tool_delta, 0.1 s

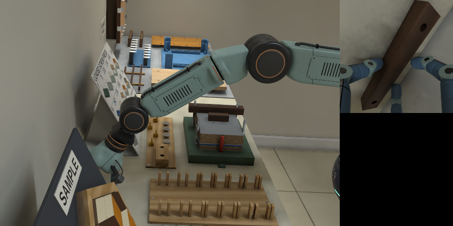R -181 651 971, -48 88 -1, -88 -48 3, 50, tips 0 -32 146, 29 17 146, -29 17 146. Base. Camera 671, 3 40 92, 100 -7 0

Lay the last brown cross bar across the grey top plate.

R499498502502500500501t500499501i499500500m500500500 B500500500
